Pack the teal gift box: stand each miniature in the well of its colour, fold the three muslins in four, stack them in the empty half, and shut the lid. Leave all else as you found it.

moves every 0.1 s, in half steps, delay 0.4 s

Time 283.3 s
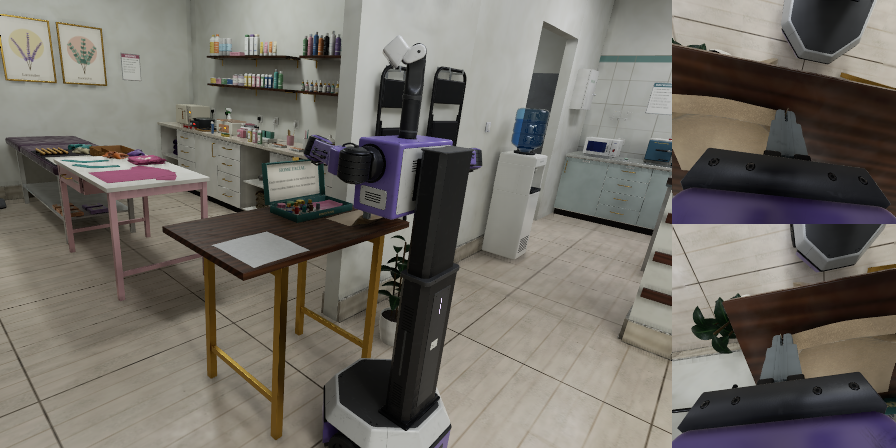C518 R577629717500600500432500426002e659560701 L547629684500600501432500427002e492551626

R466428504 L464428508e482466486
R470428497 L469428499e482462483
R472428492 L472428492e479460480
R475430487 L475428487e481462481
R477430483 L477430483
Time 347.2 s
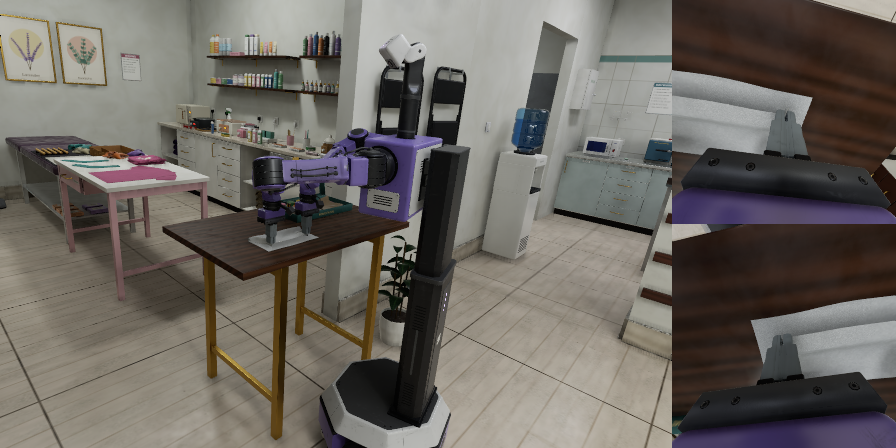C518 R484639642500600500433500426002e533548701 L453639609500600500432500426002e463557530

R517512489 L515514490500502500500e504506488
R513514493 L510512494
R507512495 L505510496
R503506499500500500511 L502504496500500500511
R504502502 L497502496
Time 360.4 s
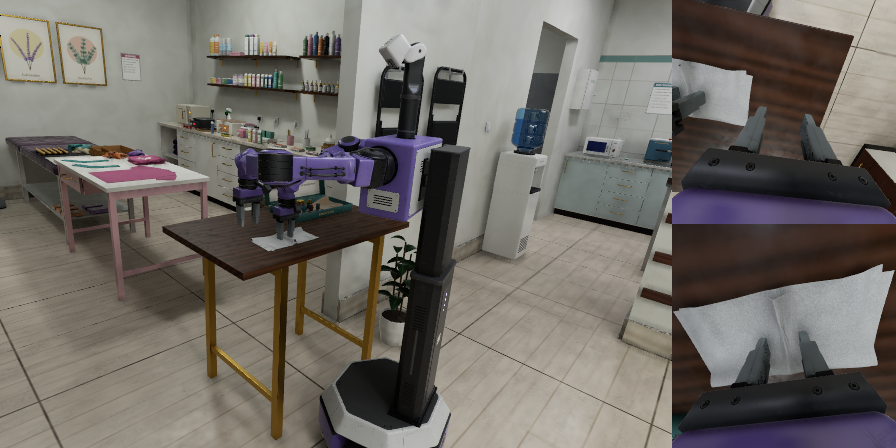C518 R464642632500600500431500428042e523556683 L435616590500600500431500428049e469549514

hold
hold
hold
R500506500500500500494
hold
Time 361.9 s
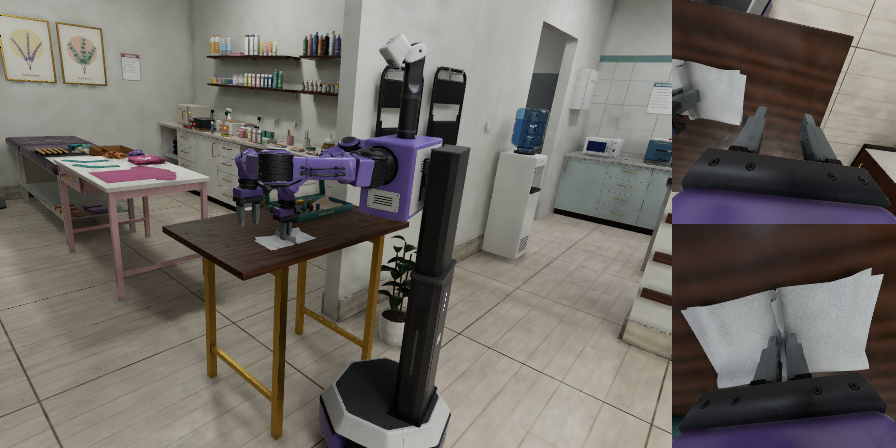C518 R464643632500600500431500428013e523556682 L435616590500600500431500428049e469549514

hold
hold
hold
hold
hold
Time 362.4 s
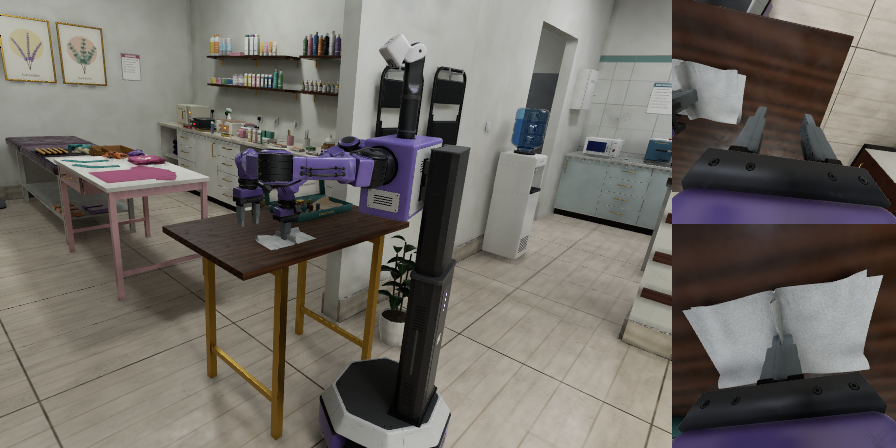C518 R464643632500600500431500428003e523556683 L435616590500600500431500428049e469549514

hold
R502500501
R502492501
R500480500
R500470500e504486509
R500464500
R502464501
R500468500
R500474500
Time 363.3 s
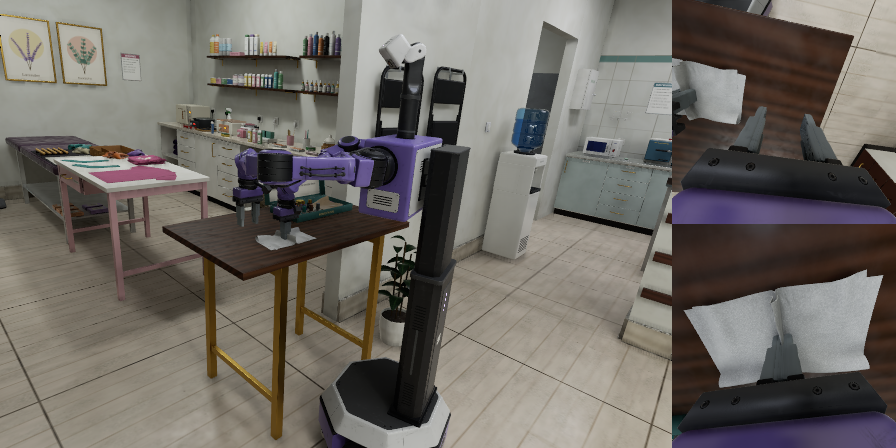C518 R464642632500600501431501428003e523555683 L435616590500600500431500428049e469549514

R500484500
hold
hold
hold
hold
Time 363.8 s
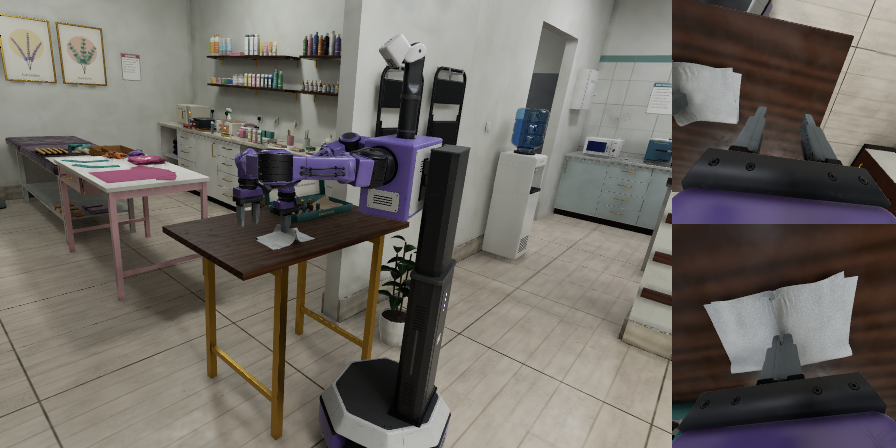C518 R464635632500600500431500428003e523552684 L435616590500600500431500428049e469549514

R500492500
R500484500
R502468501
R502458501e504484509
R501446503498498499500e509474514
R501440503e508470511
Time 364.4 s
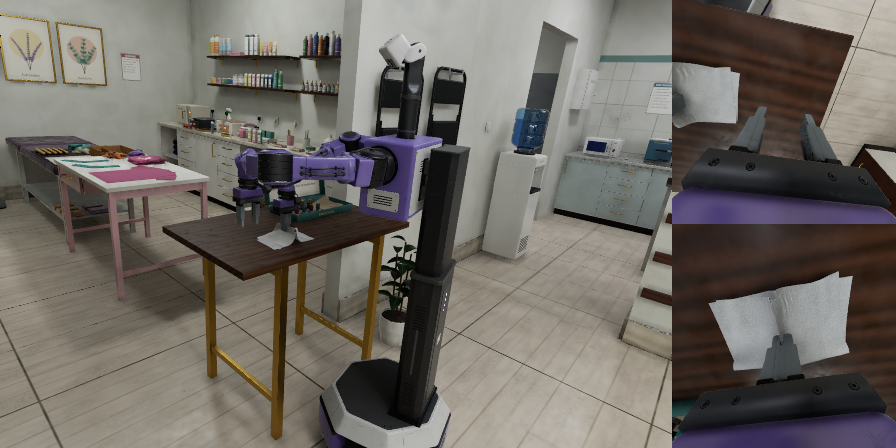C518 R464634632500600501431501428003e523551684 L435616590500600500431500428049e469549514

R501436503500498500500e507466508
R501436503500498500500e509468509
R501434503500498500500e506468506
R502434505e510464507
R504438514500498500500e513466514
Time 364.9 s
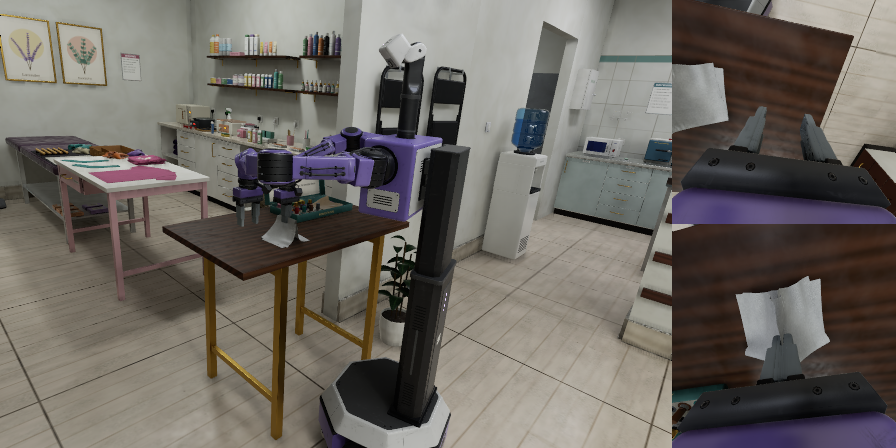C518 R464624633500600500431500427003e524546686 L435616590500600500431500428049e469549514

R508442523502498501500e516468520
R513452532
R513460534502500501500
R513470532502500501500
R509478525
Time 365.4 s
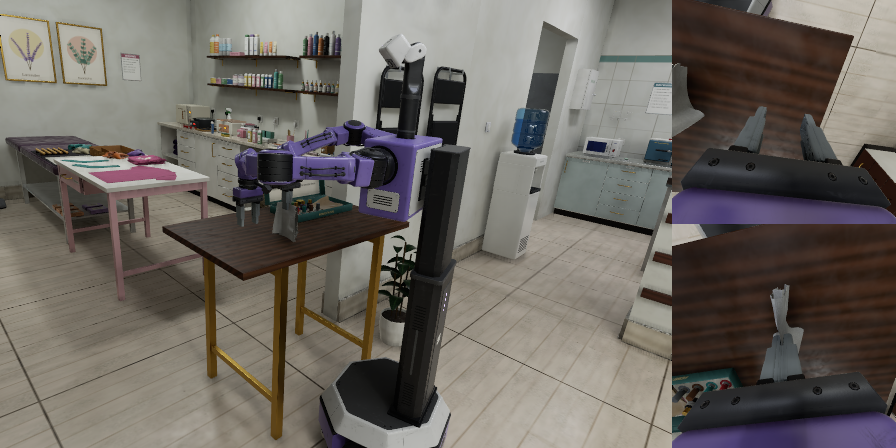C518 R464611634500600500432500427003e526539688 L435616590500600500431500428049e469549514

hold
hold
hold
hold
R502500501
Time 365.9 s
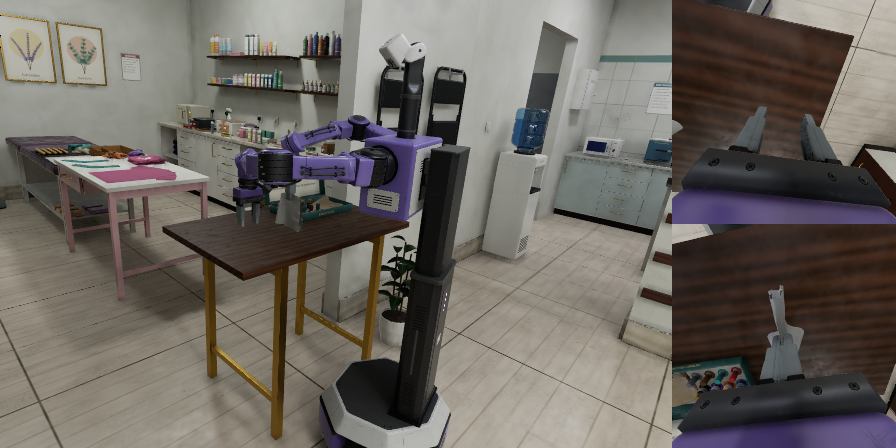C518 R466604640499600501432500426003e530534693 L435616590500600500431500428049e469549514

hold
hold
hold
hold
hold
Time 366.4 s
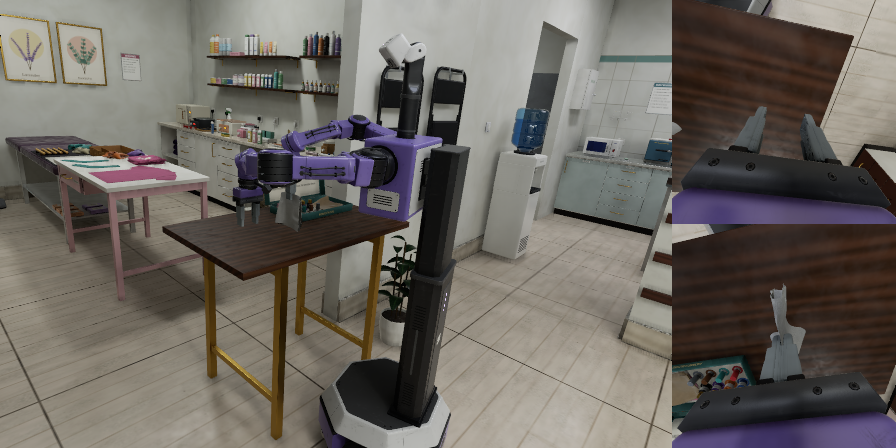C518 R467604641499600501433500426003e530534693 L435616590500600500431500428049e469549514

hold
R503500506
R509498514
R518498526
R526498537e525496534
R535498548e534498546
R543498559503500499500e542498552
R550496572e555492559
R558496583e565494564
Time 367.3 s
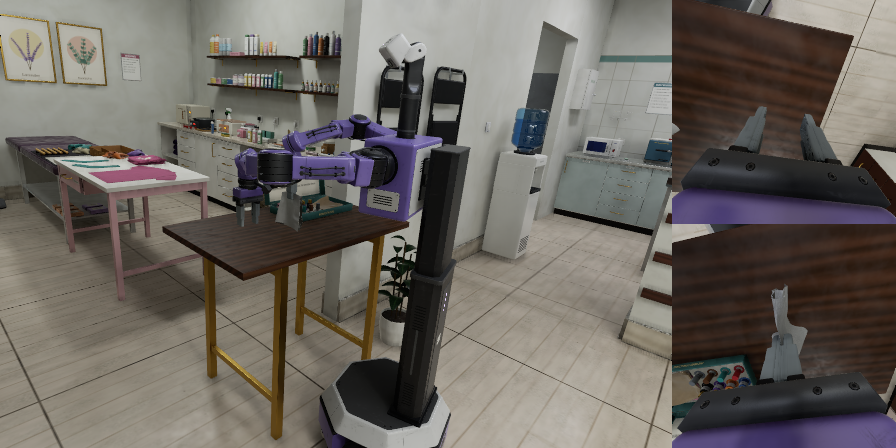C518 R468603642499600501432500426003e532533695 L435616590500600500431500428049e469549514

R565494594503500499500e579494569
R571494600e586498569
R575494606504500497500e594500566
R576494609e600506563
R576494609504500497500e606510557
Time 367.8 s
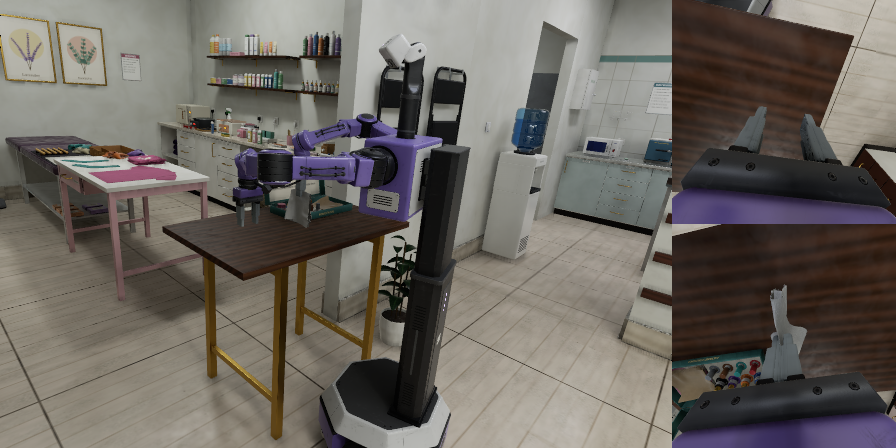C518 R476603655498600502433501426003e541532706 L435616590500600500431500428049e469549514

R576494609e610514550
R577494607503500499500e612516542
R576496609504500497500e614520536
R574494608e610524527
R573496609504500497500e611530521
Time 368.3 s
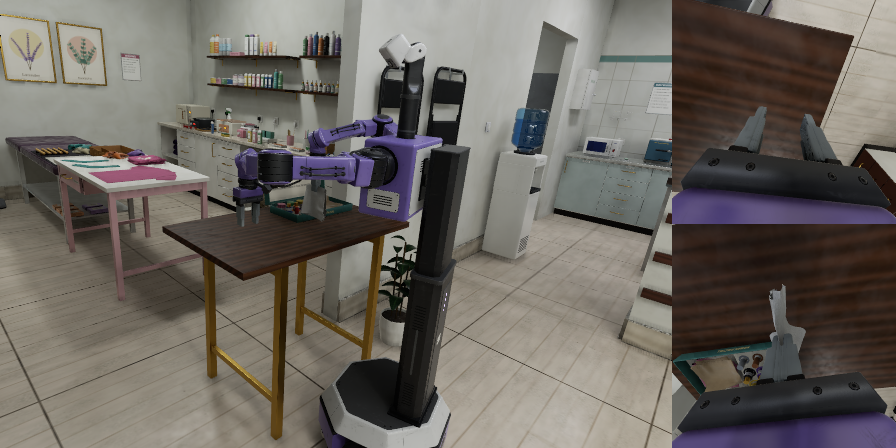C518 R491602676499600504433502426003e561533720 L435616590500600500431500428049e469549514

R572496611e604536513
R568496614505500498500
R561496614
R555498613505500498500
R548498614506500497500
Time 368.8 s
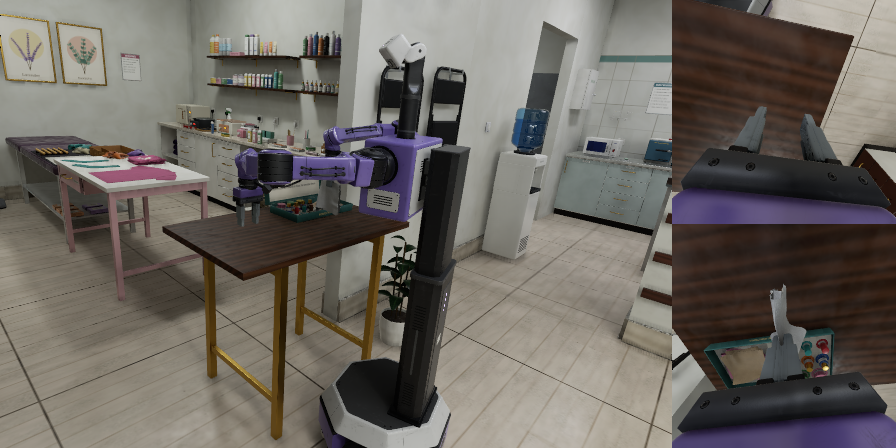C518 R506601698499600505433503426003e584537727 L435616590500600500431500428049e469549514

R542500616506500497500
R538500616506502497500
R534500618506500497500
R532500617508500498500
R531502616508500498500
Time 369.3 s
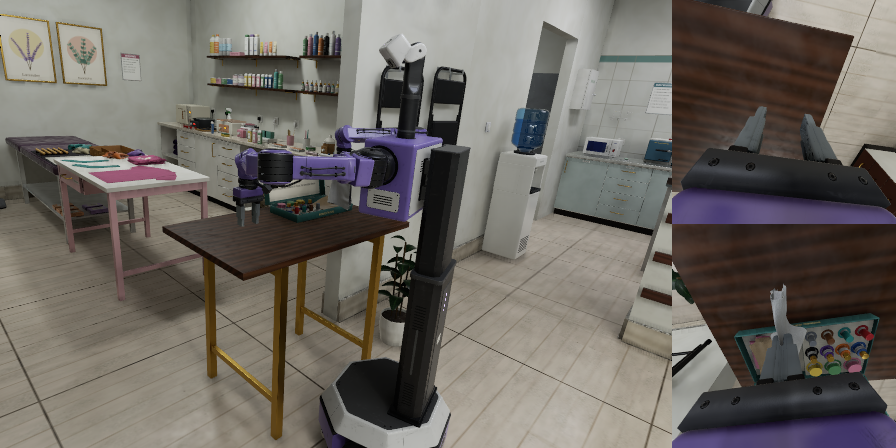C518 R519600722500600508433506426003e602544728 L435616590500600500431500428049e469549514

R531502616
R528502613508500498500
R523504605
R519506596508500498500
R512508588509500496500
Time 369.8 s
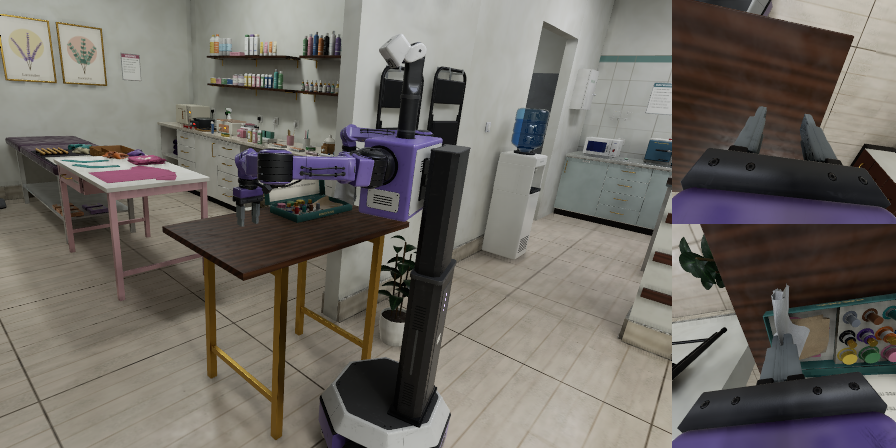C518 R526600745502599512433510426003e608546727 L435616590500600500431500428049e469549514

R506512582512500495500e474502506
R501514578513500493500
R497518573513500493500
R492526562511498492500
R487534545510498494500
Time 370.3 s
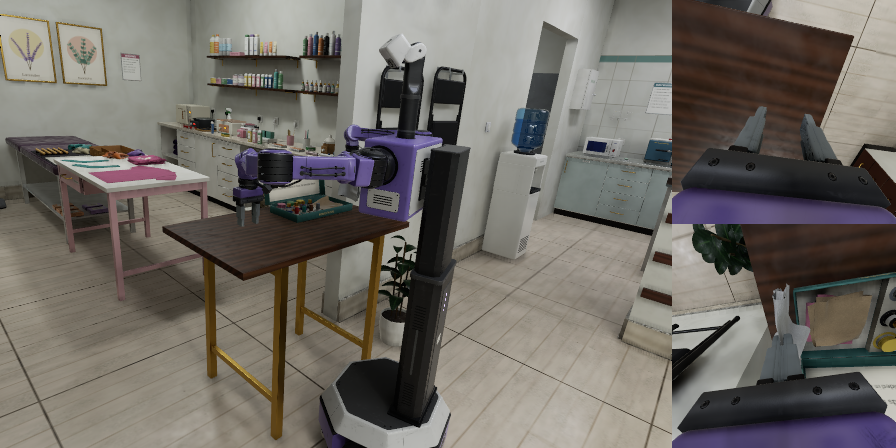C518 R530601767503599516433514427003e607546727 L435616590500600500431500428049e469549514

R483540523
R478542502506500497500
R475538487
R469530474
R464520469
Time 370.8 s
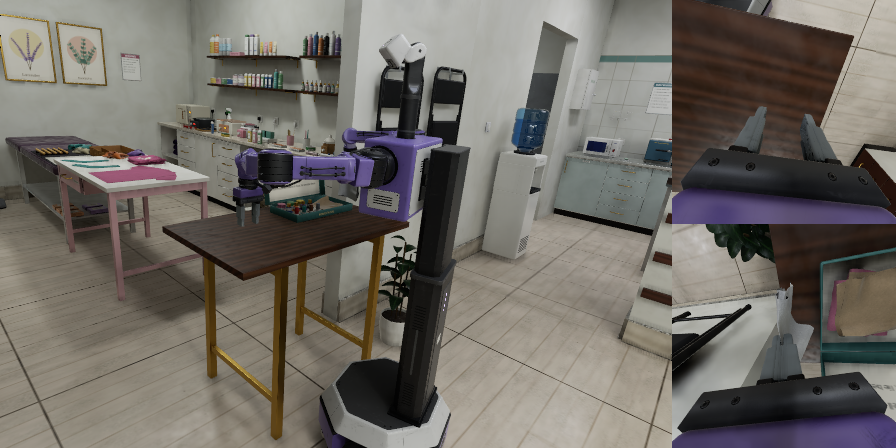C518 R530606781508597523435523428003e599546728 L435616590500600500431500428049e469549514

R462514466498500499500
R463510464
R463510464
R463512464
R463514464498500499500
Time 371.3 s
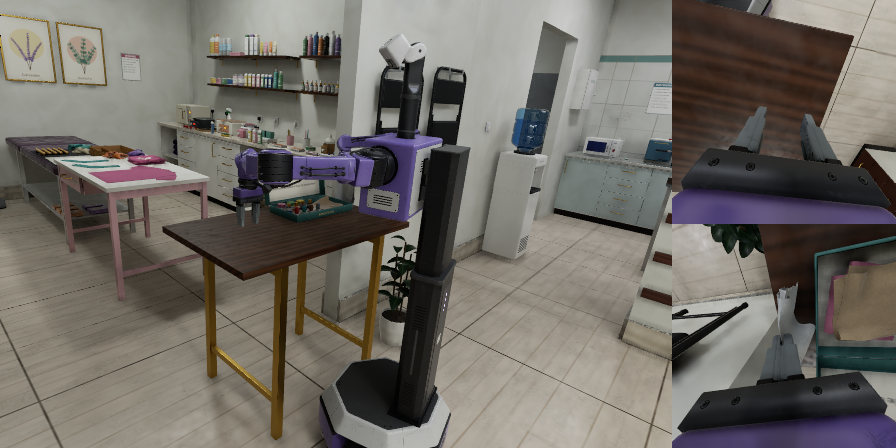C518 R525613779510596526435526429003e594546729 L435616590500600500431500428049e469549514

R464520465
R466524466e473510499
R471528466501500498500e473512499
R471528466
R471528466
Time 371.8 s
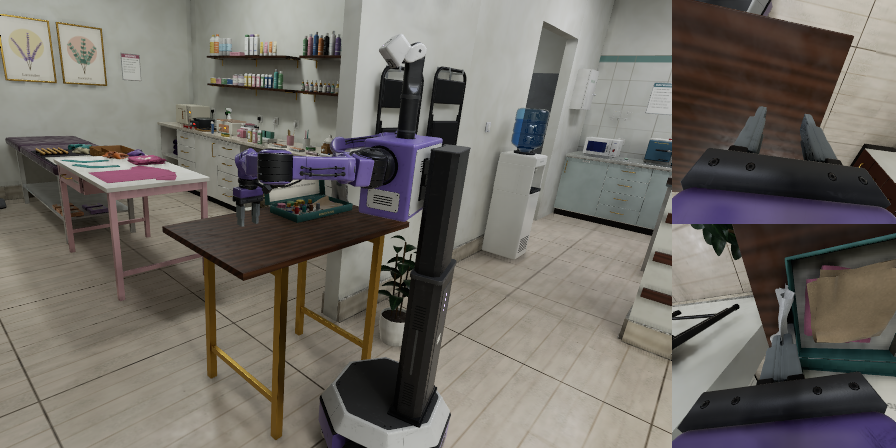C518 R517615772511596525435526429003e588545729 L435616590500600500431500428049e469549514

R470528468
R470528468
R470528468
R471528466503500499500
R470526468
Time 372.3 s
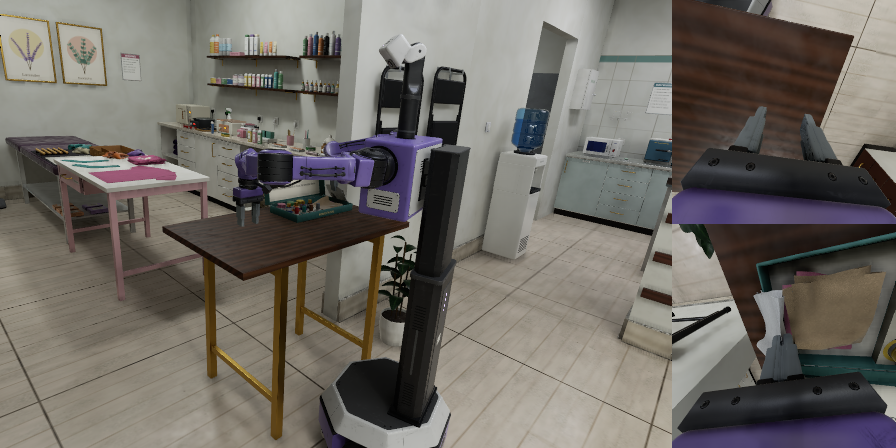C518 R510621765512596525435527429003e582547728 L435616590500600500431500428049e469549514

R473524470
R474522472
R476522473
R476520473501500498500
R476520473
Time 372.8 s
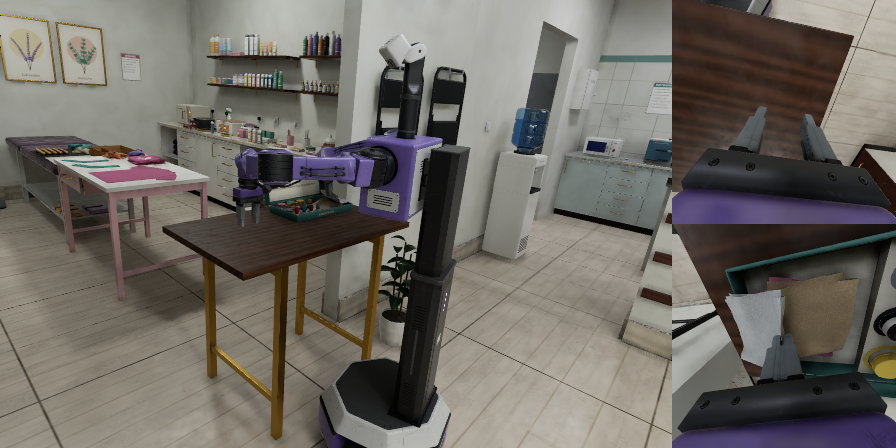C518 R504627758512596526435528429003e575548727 L435616590500600500431500428049e469549514

R476518473
R479516475e476512494
R484514480
hold
hold
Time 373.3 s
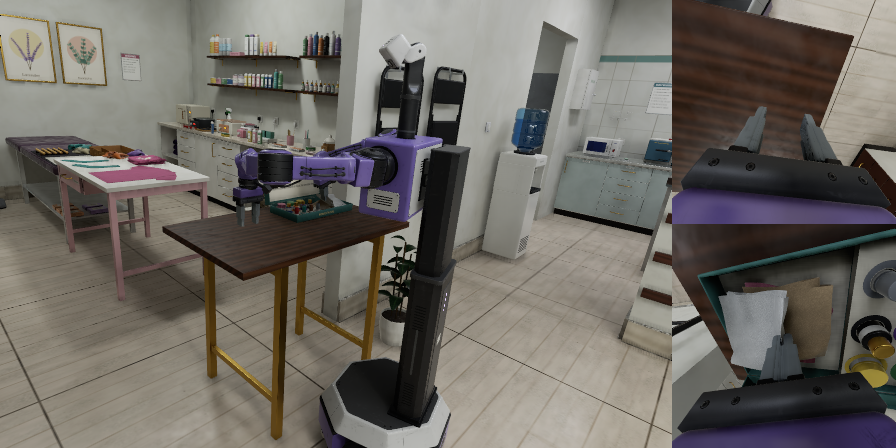C518 R499631753513596527436528429003e569548726 L435616590500600500431500428049e469549514

hold
hold
R496502498503500499500
R494504494504500497500
R489508492505500496500
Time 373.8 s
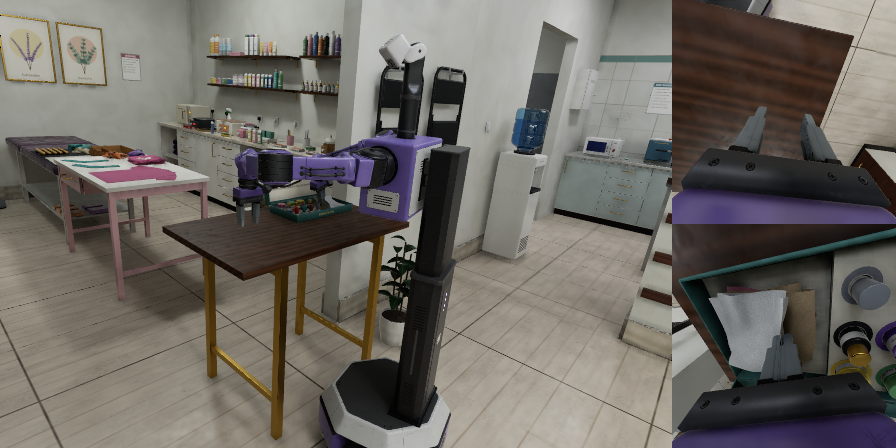C518 R496634749513595527436529429003e566550725 L435616590500600500431500428049e469549514

R488508489506500494500
R486508488506500494500
R490508490505500496511
R492504494
hold
hold
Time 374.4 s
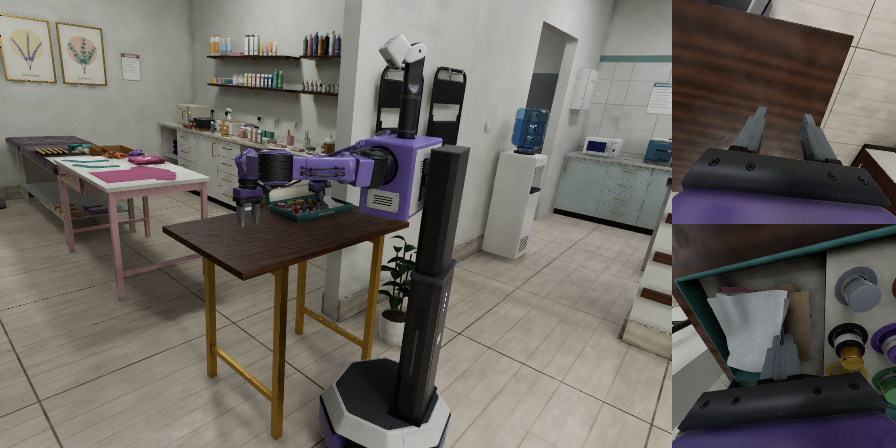C518 R494635748515594529436532430003e563550724 L435616590500600500431500428049e469549514

R500500500500500500508
R500498500
R499496497
R498488495
R496482491
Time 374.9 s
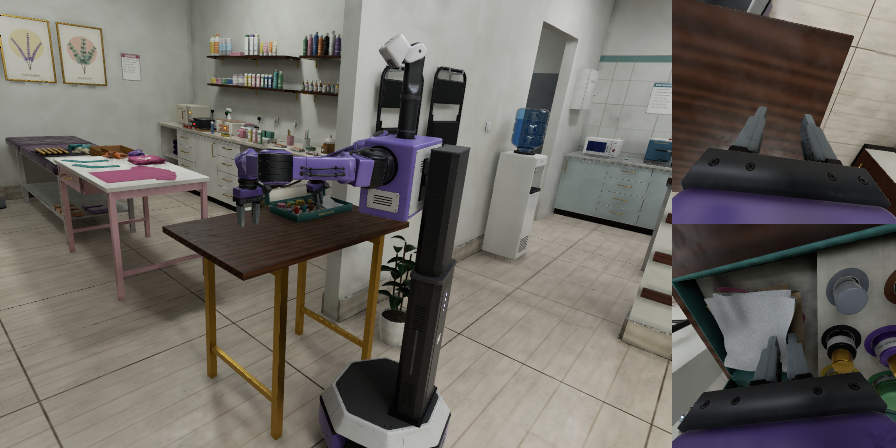C518 R493636747517594531437534430022e560551722 L435616590500600500431500428049e469549514

R492474489
R490470485
R492464485499500502500
R497462485498500504503e515486506
R510456485494500508500e535484514
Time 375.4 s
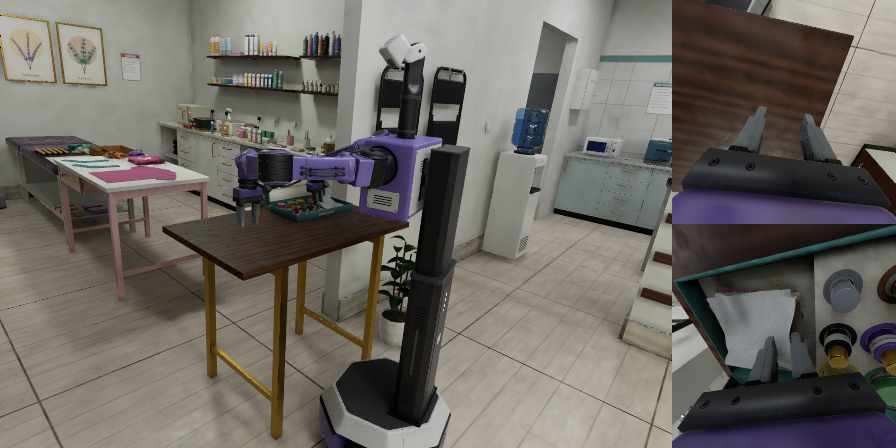C518 R492634746517594531437534430022e560550722 L435616590500600500431500428049e469549514

R519448485488500514506e561482521
R530440487485500519500e582482526
R535434485481500522504
R538430484481500524500
R538430484481500524500
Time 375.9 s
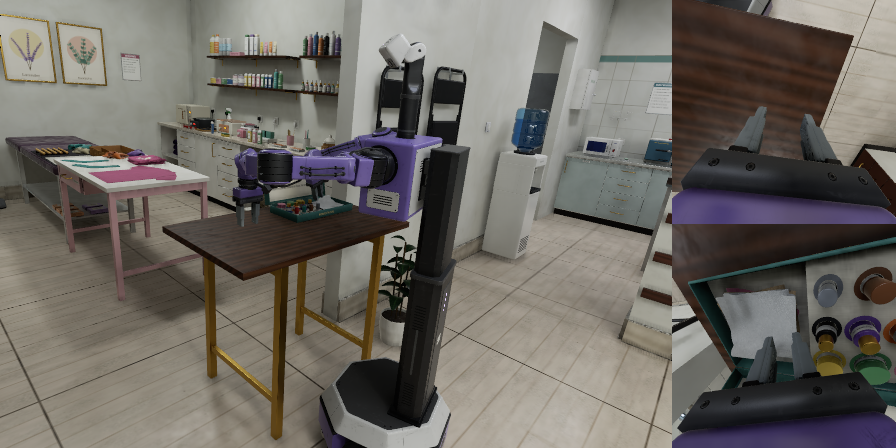C518 R492626743514595529436531430028e562547723 L435616590500600500431500428049e469549514

R534434487481500522500
R530444487483500518500
R524456490488500514500
R517470493491500509503
R509482496
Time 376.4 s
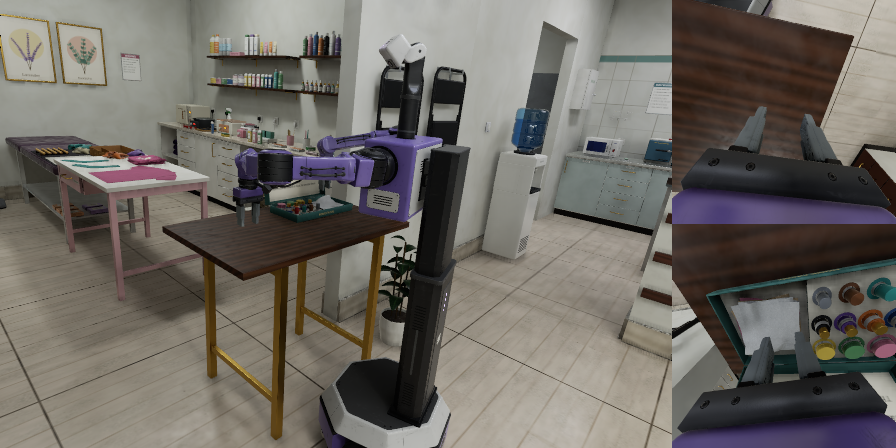C518 R499613740498598517433512427032e580543728 L435616590500600500431500428049e469549514

R504492497
hold
hold
hold
hold
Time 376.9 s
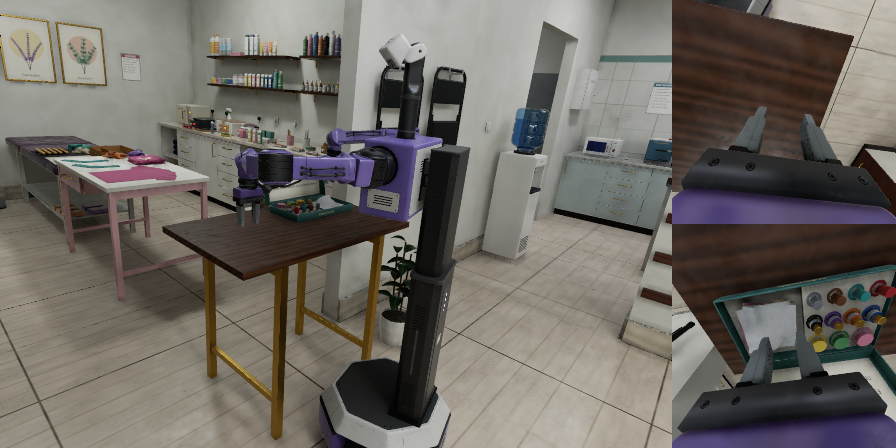C518 R503605738490599510432500426035e592543728 L435616590500600500431500428049e469549514

hold
R499496502502496501500
R497494505502492501500
R495488509504486500500
R493482512506482501503
R489474517511474501500
R487470520513466500500
R483464523516460500500
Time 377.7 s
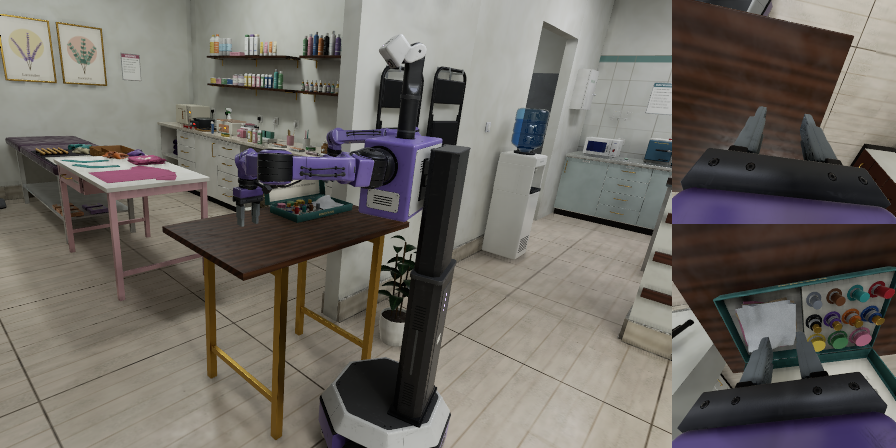C518 R503604738490599510434501425035e592543728 L435616590500600500431500428049e469549514

R481462526518456501505
R480458528520456501500
R480456528520454501500e500500500
R480456528520454501500e497502501
R480458528518454501504
